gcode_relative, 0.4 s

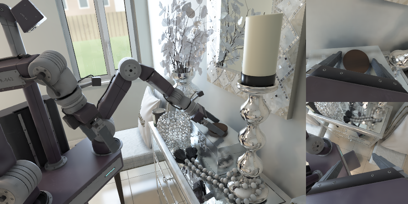R 270 -8 352, 9 32 -94, 98 -21 2, 110. L 491 518 170, 70 31 -64, 41 -91 0, 110. Camera 698 -363 672, -50 78 -37, 86 51 -10

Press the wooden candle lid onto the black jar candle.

T2 G91 G1 X0.0 Y0.0 Z0.0 A0.0 B0.0 C0.0 S72.0
